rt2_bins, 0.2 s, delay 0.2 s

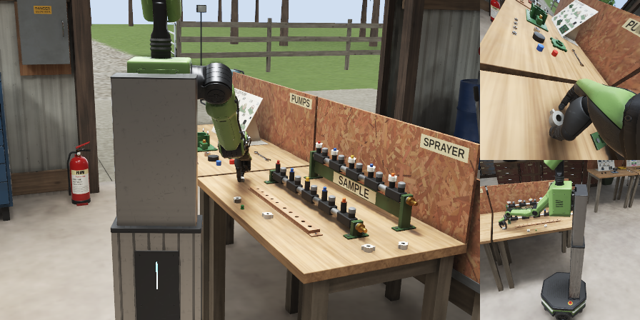R 675 -274 20, 0 0 -100, 96 -28 0, 25, tips 15 19 125, 15 74 126, 7 44 75, -10 40 66. Base. Camera -1669 -190 743, 96 -3 -27, -3 -100 2

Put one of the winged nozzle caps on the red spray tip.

0 128 128 128 128 128 128 203 128 133 128 128 123 128 128 128 128 128 128 128 128 128 128
